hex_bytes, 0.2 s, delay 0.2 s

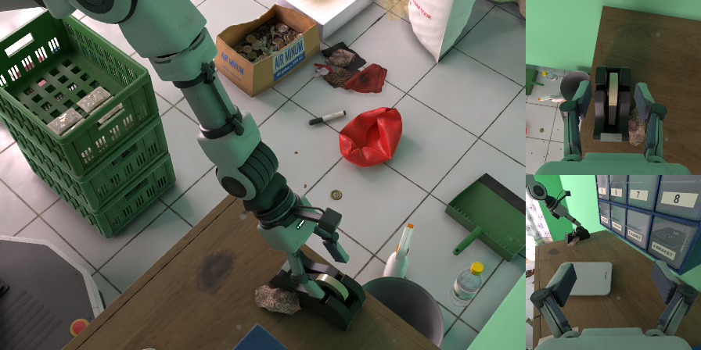R -379 811 27, 95 7 31, 31 -1 -95, 96. L 77 915 414, 53 76 -37, -58 0 -82, 58. Camera 1019, -2 84 54, 100 2 0

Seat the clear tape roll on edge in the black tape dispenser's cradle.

8008008008008008000007D4815692800800800242
